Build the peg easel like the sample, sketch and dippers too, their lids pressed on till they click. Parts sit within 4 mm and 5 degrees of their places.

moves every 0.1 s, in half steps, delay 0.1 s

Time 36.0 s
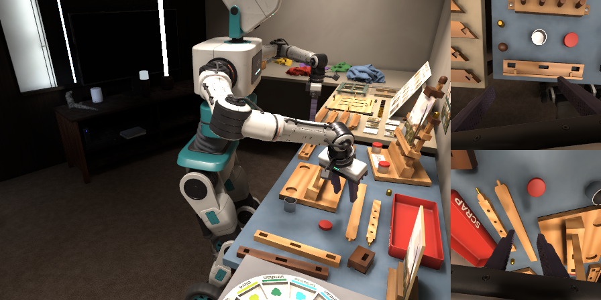C525 R601650470532587537432494573046e509570432 L606639622500600500474500403128e569569688

R567522495512470482500
R569522494512470482500
R566522493512470484500
R562522494512472484500
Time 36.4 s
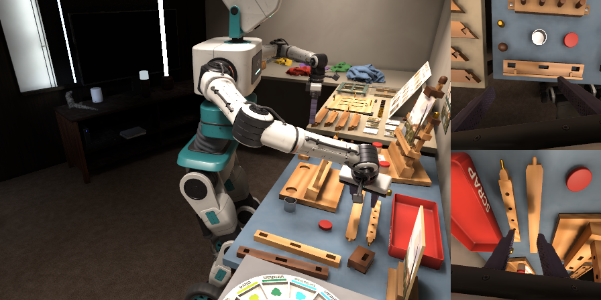C525 R616654469531579553416496555046e524578438 L606639622500600500474500403128e569569688

R544532494509482487500
R526540495504490491500
R511526495
hold
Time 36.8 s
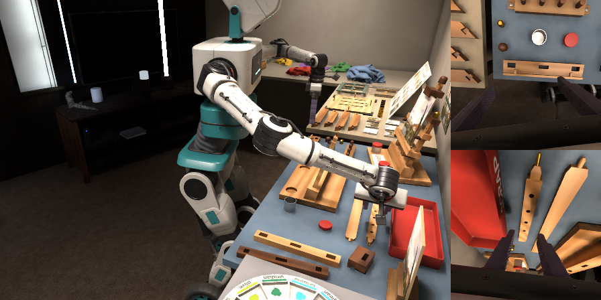C525 R623661468531574560411500546046e533586444 L606639622500600500474500403128e569569688

hold
hold
R499516498
R499532496498502501500
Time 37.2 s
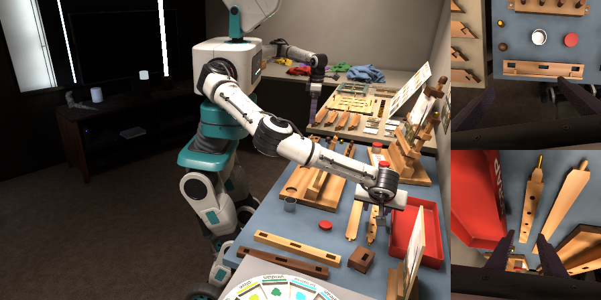C525 R623662468531574559411500546046e533586445 L606639622500600500474500403128e569569688

R499536498
R501532498
R500528500
R500524500
